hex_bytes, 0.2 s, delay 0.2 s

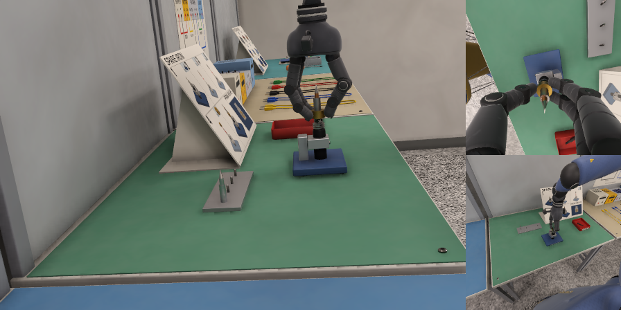R 158 208 1066, 0 100 0, -92 0 38, 20, tips 0 -23 177, 15 18 179, -15 21 179. Base. Camera 337, -3 26 96, 99 11 0

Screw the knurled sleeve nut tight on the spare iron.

8097FD7FD7FE7FAB9EFE18008127FA8007E67EF8007F67F9800800800
